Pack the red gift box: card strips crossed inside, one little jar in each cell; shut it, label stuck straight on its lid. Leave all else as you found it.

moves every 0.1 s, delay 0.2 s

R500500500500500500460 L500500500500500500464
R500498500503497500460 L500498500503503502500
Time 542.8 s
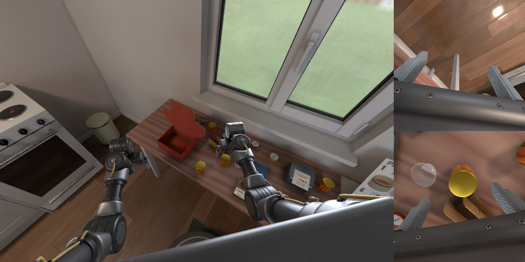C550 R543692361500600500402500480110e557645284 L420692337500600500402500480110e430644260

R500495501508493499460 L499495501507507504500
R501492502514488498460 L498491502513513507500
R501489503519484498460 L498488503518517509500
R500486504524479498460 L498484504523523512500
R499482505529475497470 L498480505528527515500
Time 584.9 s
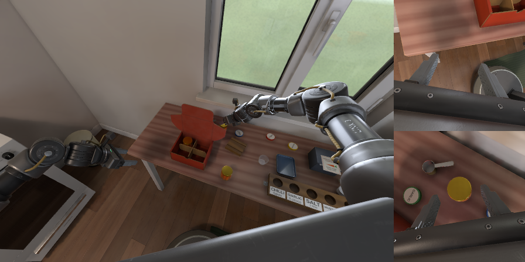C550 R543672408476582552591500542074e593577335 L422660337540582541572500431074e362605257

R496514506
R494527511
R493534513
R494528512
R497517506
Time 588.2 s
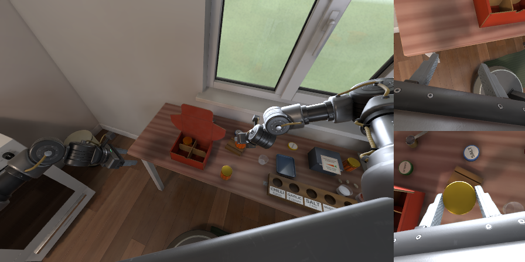C550 R556660361497582557600500504055e612568328 L422660337540582542572500431074e361605257

R460500475500512500500e400504536
R455499488500513499500e388490530
R451498503500514499500e392477517
R449498515501514499500e405471508
R449498524501513500500e426478498
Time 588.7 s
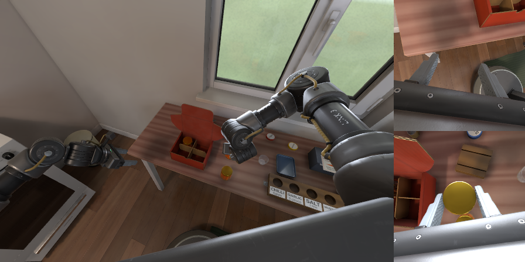C550 R537660351509582556599500484055e568566341 L422660337540582541572500431074e361605257

R451498528500511500500e448490495
R453500530500509500500e460501494
R456500530500507500500e465504493
R461501528501504501500
R472501521
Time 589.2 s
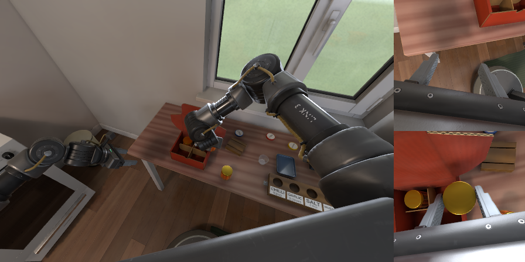C550 R513660364520582554594499466055e541561339 L422660337540582542572500431074e361605257

R486501511
hold
R501499500500500500500
hold
hold
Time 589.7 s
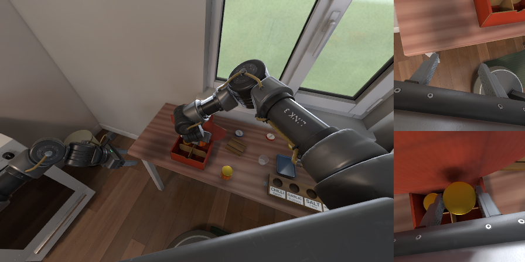C550 R506661370520582554594500465055e536563338 L422660337540582542572500431074e361605257

R501511503
R502524506
R503535505
R501538502e501536495
R500536499e502536494
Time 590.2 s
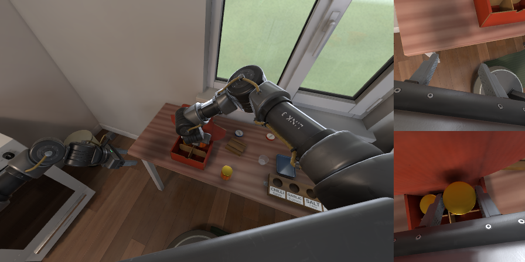C550 R506669372520582554594500465055e536570337 L422660337540582542572500431074e362605257

R500530499e504532494
R500522499e503523495
R500516499e503518496
R501509499
hold
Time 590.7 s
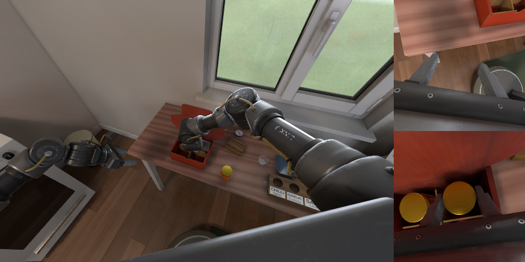C550 R506683372520582554594500465055e537584334 L422660337540582542572500431074e362605257

hold
hold
R500501500500500500510
R500501500500500500504
hold
hold
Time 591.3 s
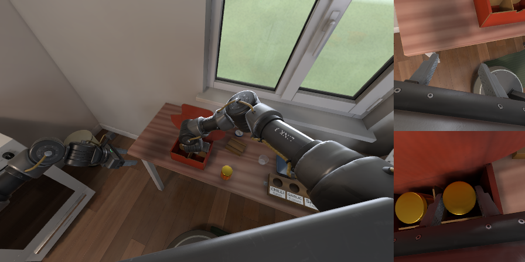C550 R506684372520582554594500465065e537585334 L422660337540582542572500431074e362605257

hold
hold
R500492500
R500477500
R497463493
R493458480e497471506
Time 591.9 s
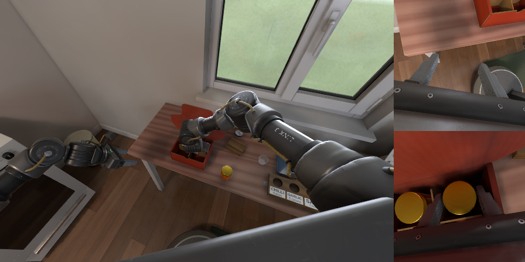C550 R506683372520582554594500465059e538582335 L422660337540582542572500431074e362605257

R499461471500500500515e492465505
R516469469e495460505
R538481475e509464507
R553491484e528477509
R562498490499502500500e541488509
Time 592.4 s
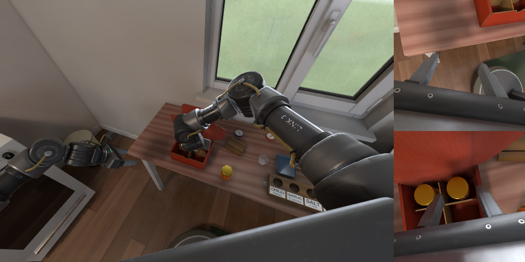C550 R509665361519582554594501466070e538566339 L422660337540582542572500431074e362605257

R564500492
R562500491
R561499491500501499500
R561499491
R561499491e563500497
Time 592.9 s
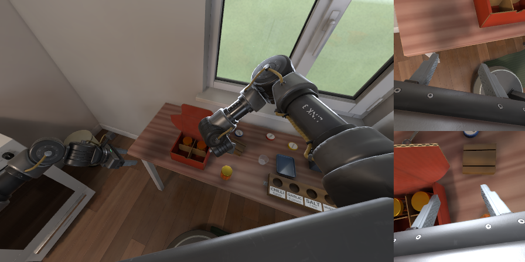C550 R535664356520582554593501464074e556562342 L422660337540582541572500431074e361605257

R562500491500501500500e567499492 L509500499500501500500
R561500492e575503483 L523500498500503500500
R560499492500501500500e588509472 L539500496500505500500
R560499491e599516456 L550500496500506500500
R561500491500501500500e599518441 L557500495500507500500
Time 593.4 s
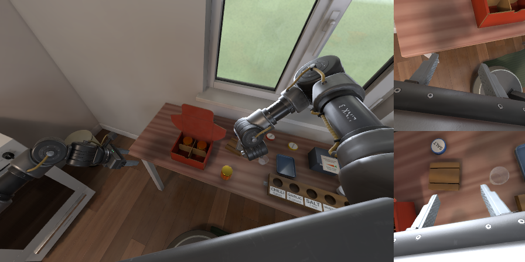C550 R568663352521582554593500463074e596563336 L427660337541582540571500429074e364607260

R562499492500501500500e595516427 L560499494500507500500
R563498492500501500500e582507421 L559500494500507500500
R562498491e565496423 L557500494500507500500
R560498491e551490427 L557500494500508500500
R560498492500500500500 L557500495500508500500
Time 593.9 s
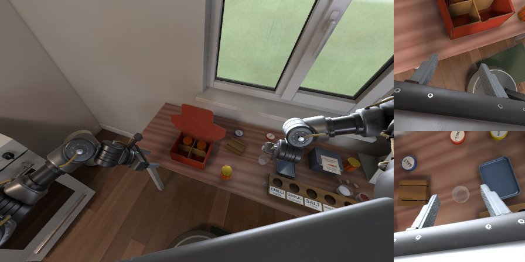C550 R595663349522582552592500461074e632569310 L452660335545582536563500422074e375612270

R560499492 L558501495500508500500
R560499492501501500500 L558501495500507500500
R560499491 L557500494500507500500
R560499491 L558500494500507500500
R560499492500500500500 L557500494500507500500
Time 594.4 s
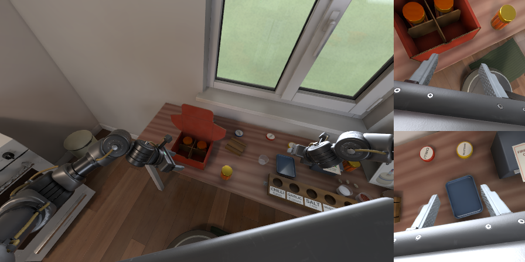C550 R625662345523582552592500460074e652564279 L481661333549582530552500415074e394617283

R560499492 L558500495500507500500
R561499492500501500500 L558500495500508500500
R560499491e502497477 L558500494500508500500
R560499491500501500500 L555505495500507500500
R560498491 L552514497500505500500
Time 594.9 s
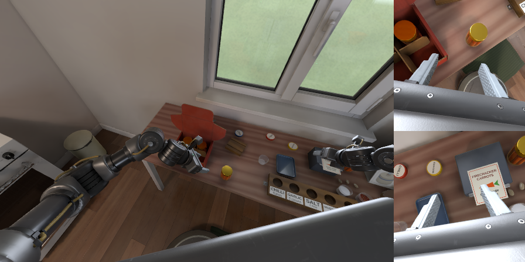C550 R658662341524582552591500459074e657560260 L512661330553582523540500408074e422617294

R560498491500501500500 L542523501501503500500
R559499492500501500500 L528529503
R558503495 L514525504
R555511499500501500500 L505514503
R543520505500501499500
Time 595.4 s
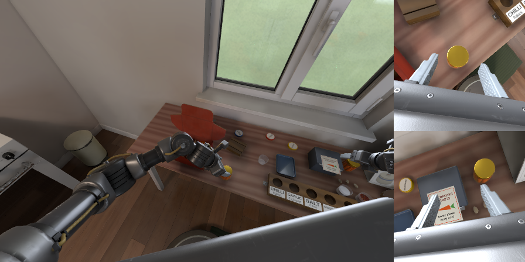C550 R688662337524582552591500458074e657560259 L533670330554582519534500406074e438619294

R525528511
R511527512e488525533
R502516507
hold
hold
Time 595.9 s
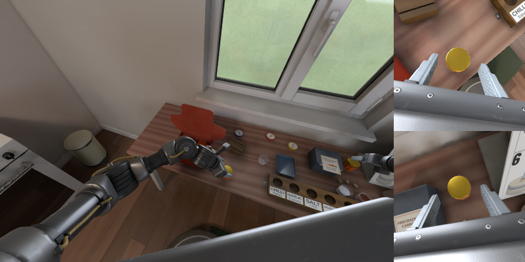C550 R703672340524582552591500458074e653569275 L534672330554582520534500406074e438619293

L499500499
hold
hold
hold
L500500500500501500500
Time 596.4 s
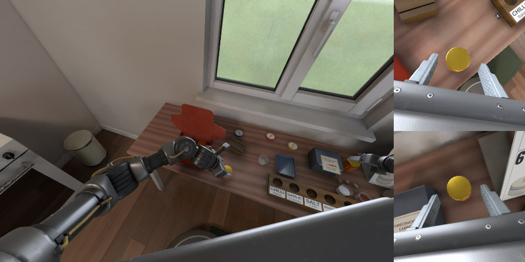C550 R703672340525582552590500457074e653569275 L534672330554582520534500406074e438619294

hold
hold
hold
R502513508 L504513502
R505525514 L509526503
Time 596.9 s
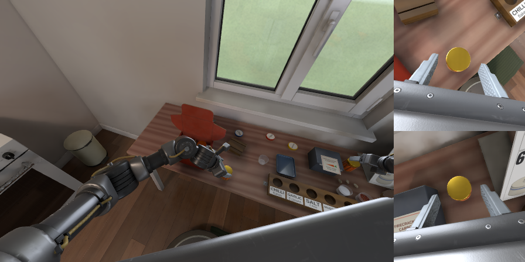C550 R703672340525582552590500457074e653569275 L534673330554582519533500406074e438619294

R505533517 L511532503
R506530513 L511527504
R502519507 L507517502
hold
R500498499
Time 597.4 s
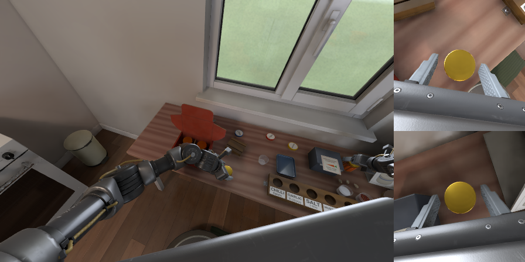C550 R705685346524582552590500457074e644588284 L538685332554582519533500406074e444621291

R499498499500500500476 L498499499500500500476
Le501503497
L500500501
hold
hold
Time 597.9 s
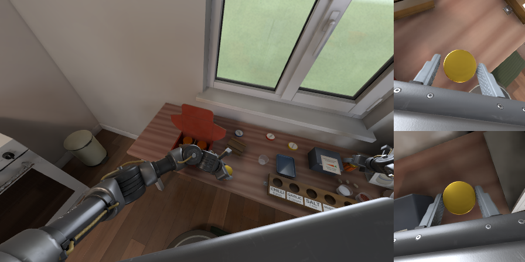C550 R705685346525582552590500457055e645588284 L538685332554582519533500406059e444621291

R500501500500500500494
L500500500500500500495
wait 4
L501499499
hold
hold
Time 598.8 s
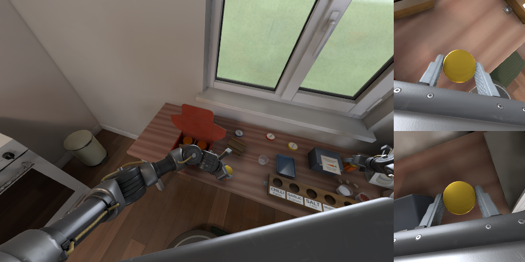C550 R705685347525582552590500457055e645588285 L538685332554582519533500406055e445622291

hold
R500486500 L499484500
R500470498 L498468500
R499453493 L495451499500499499500
R492447486 L489447499500498499500
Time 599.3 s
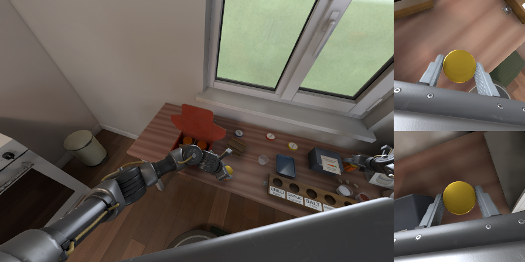C550 R705682346525582552590500457055e647581283 L538681331554582519533500406055e443620292

R482448485 L477451506500492499500
R470455488 L465463515500485500500
R457473497501498501500 L455480525500477500500
R448487503500497500500 L449492532500473500500e471506495
R443497507500497500500 L446499534500471500500
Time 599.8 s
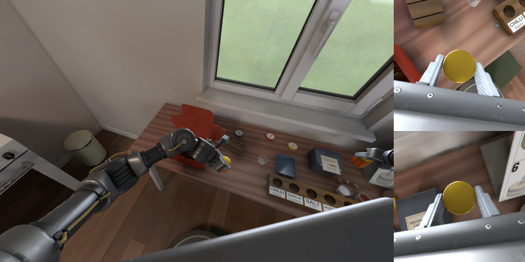C550 R699662342525582552590500457055e655562268 L531662334552582524542500409055e437616296

R443499507500498500500 L446500532500471500500
R443499505500498501500 L445499532500471500500
R443500505500498501500 L446499530500472500500
R444500505501498500500 L447499529500475500500
R443500506501498500500 L448501527501479500500
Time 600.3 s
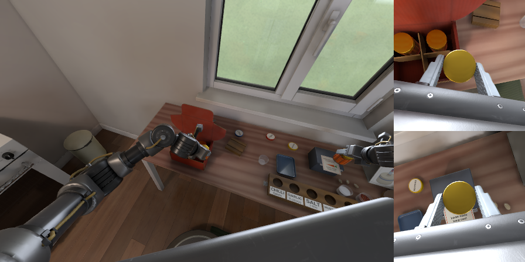C550 R670659343523582552592500461055e657558261 L502660351533582547582500443055e422618293

R444500506500498500500 L454502522501487500500e477500494
R445499506500497501500 L463502516
R452499504 L478501508500498500500
R463500502 L491499503
R479500502500499500500
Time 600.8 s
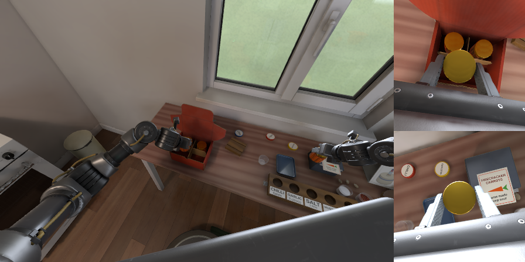C550 R643660346520582554593500464055e655561268 L480661362520582554594500465055e412617291

hold
hold
R500498499
hold
hold
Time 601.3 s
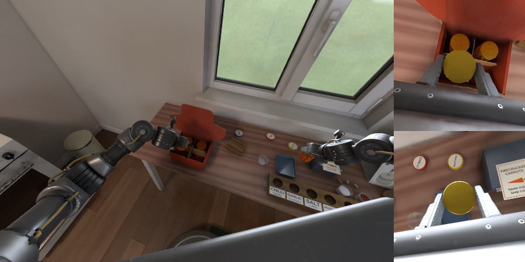C550 R635660347520582554594500465055e654562271 L479661362520582554594500466055e412617291

hold
R500498499 L499499499
hold
hold
hold
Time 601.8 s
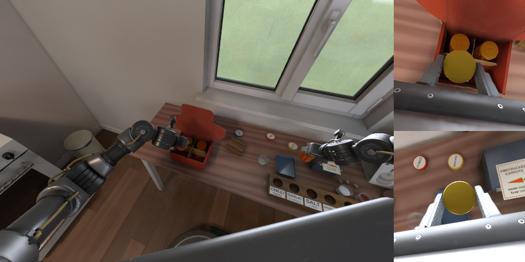C550 R635660347520582554594500465055e655562270 L479661362520582554594500466055e412617291

L499512499
R500499499 L500525499
L499536499500501500500
L499537499
L498536499
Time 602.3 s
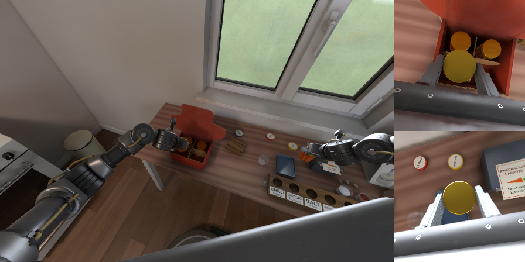C550 R635660347520582554594500465055e655562270 L479666362520582554594500466055e411618290

L500530498
L500523499
L500517498
L499509499
hold
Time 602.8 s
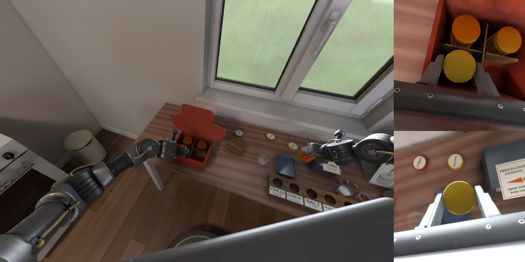C550 R635660347520582554594500465055e655562270 L479683362520582554594500465055e411622286

hold
hold
R483499500 L500501500500500500510
R466499501 L500498500500500500505
R449499502 L500486500
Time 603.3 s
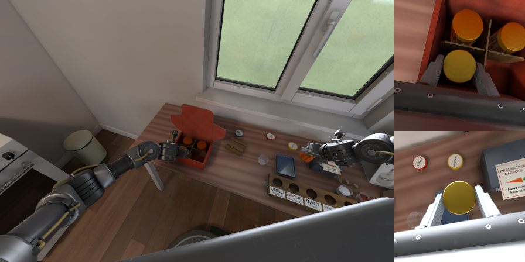C550 R635660347520582554594500465055e654562271 L479684362520582554594500465055e411622286

R443499503 L499470499
R439499502e480514548 L495456495e494495503
R437499502 L490450490500502500470e491494503
R439498502 L473459487499507501500e479490500
R438499502 L456471487497513503500
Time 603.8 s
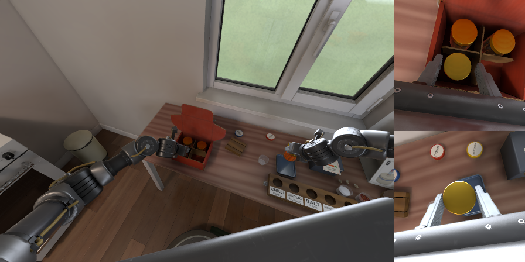C550 R610660347520582554594500465055e646568291 L479671360521582554593500464053e408620287

R437499503e434512577 L445482486496517504500
R437499503e417501580 L442487486496518504500
R438499504e403490577 L441489485496518504500e450473489
R440498503e396482565 L441488485496519504500e450465489
R440499502500501499500e393480550 L441488485496519504500e450459489
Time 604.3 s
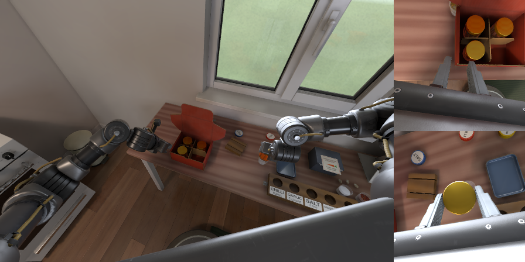C550 R582660348519582554594501465055e623572319 L459660354527585546584502446030e393613285

R440498502e394478535 L441488485496519504500e456460487
R439499502e398477522 L441488485496518504500e460459486
R439498502e406475509 L442488485496518504500
R439499502e415480501 L441487486496518504500e472464487
R440499502e429488495 L443488485496518504500e476464488
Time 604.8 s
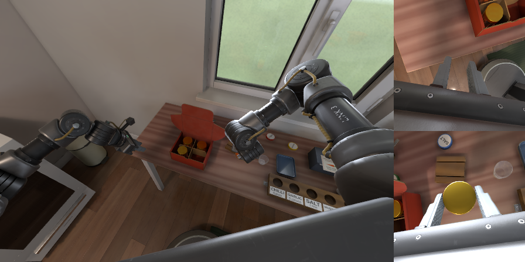C550 R550660349520582554594500465055e564561342 L428654346534590529561503421030e367591277

R440499501500500500500e435491490 L443488486497518504500e479460491
R439499502e441493487 L443488486497518504500e483458495
R439499504e449499486 L450489488497516503500e489462498
R441501505e459504486 L459491490497513503500e494468500
R449501508e468505487 L477495494e497480501
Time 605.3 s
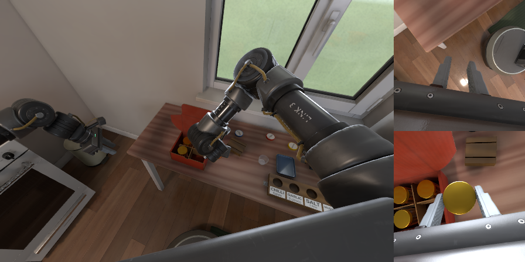C550 R520660351521582554593500464055e532557337 L400648339534593513534501406030e357573273

R460502510e479509491 Le499492501
R477501508e490508495
Re498504499
hold
hold
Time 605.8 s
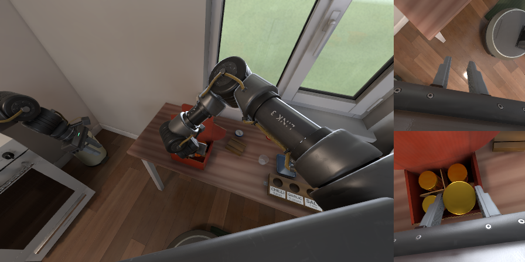C550 R500661354521582553593500464055e523560333 L392646337534594509525500403030e357568273

L500499500
hold
hold
R501499501 L500500500500501500500
hold
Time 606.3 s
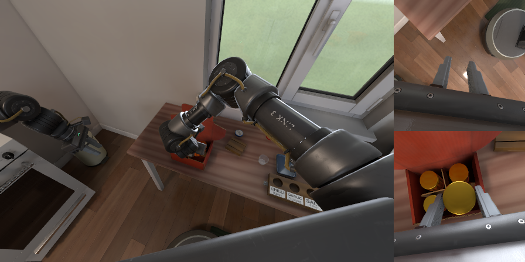C550 R500661354520582554594500465055e523560333 L392646337534594509526500403030e357568273

hold
hold
R500512499
R500525499
R501536499
R500537500e501534496
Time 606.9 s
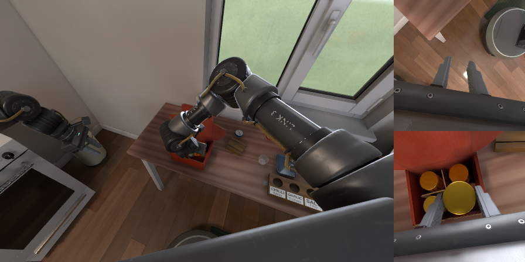C550 R500664354520582554594500465055e523564333 L391646338534594508525500403030e357568273

R500534499e505537496
R500529498e508536496
R500523499e508528497
R500517499e506520497 L500499500
R500509499
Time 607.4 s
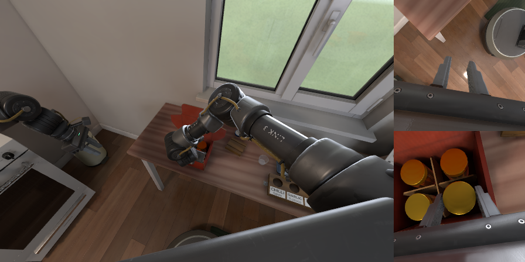C550 R500680354521582554594500465055e524578331 L391646337534594508525500403030e357568273

hold
R500501499
hold
hold
R500502499500500500510
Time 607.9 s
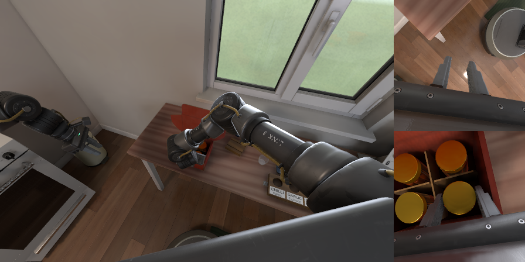C550 R500684355520582554594500465055e525583331 L391646338534594508525500403030e357568274

R500502499500500500505
hold
R501500500
hold
hold
R500491500
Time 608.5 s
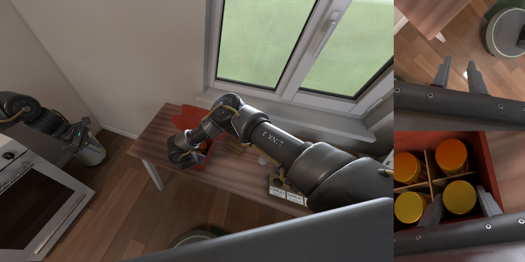C550 R500685354520582554594500465060e525584330 L391646338534594508525500403030e357568273

R500477500
R498462498500499500500
R497453494499497500500e496458507
R495454491498491499470e497453507
R495465492497484498500e503458507
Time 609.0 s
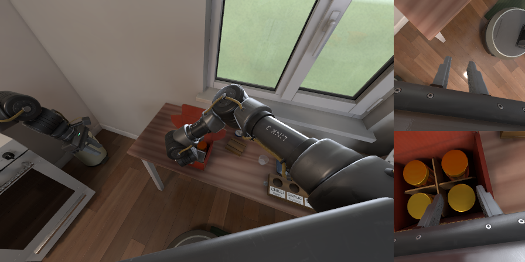C550 R499672353519582554594500466060e526573333 L391646338534594508525500403030e357568273

R494476494494475497500e516467509
R494481496493467497500e529471513
R493483495491459497500e542471514
R492482494490453497500e551471514
R491481493489450496500e563479512
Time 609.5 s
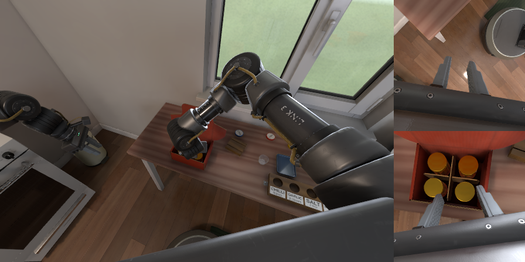C550 R496659350499586550599494511060e535556338 L391646338534594508525500403030e357568273

R492480492489451497500e561486509
R493482493490455497500e550491505
R494484494492462498500e534487501
R496488494493470498500
R497491495495477499500
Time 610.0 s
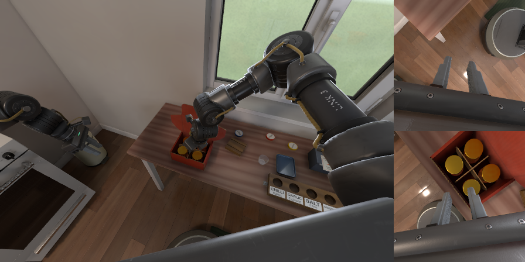C550 R493651347476593527567496575030e556549341 L391646338534594508525500403030e357568273

R498494497496485499500
R499497499498493500500
L501500500
hold
R500500500500500500500
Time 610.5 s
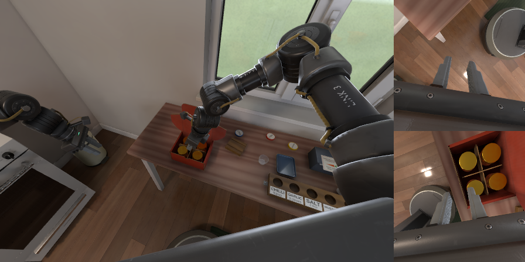C550 R492647345472595513542500591030e562545341 L391646338534594508525500403030e357568273

B500500499
B500500492
B500500478
R502500500 B500500461
L503499501 B500500446
L504499502 B500500435
